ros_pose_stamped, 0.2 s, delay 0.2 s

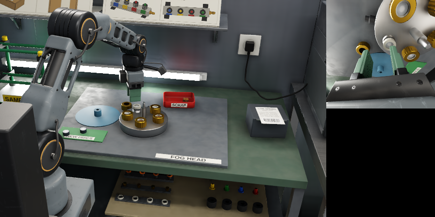R 548 -144 95, 0 0 -100, -92 -38 0, 39. Base. Camera -670 -404 698, 88 11 -47, 14 -99 3
pose: {position: {x: 0.5485, y: -0.1443, z: 0.0951}, orientation: {x: 0.831, y: -0.556, z: 0.002, w: 0.000}}
gripper: {position: 0.0390}
base: {forward: 0.0000, left: 0.0000, turn_left: 0.000}

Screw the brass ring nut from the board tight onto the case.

pose: {position: {x: 0.5919, y: -0.1088, z: 0.0626}, orientation: {x: 0.958, y: -0.287, z: 0.001, w: 0.001}}
gripper: {position: 0.0466}
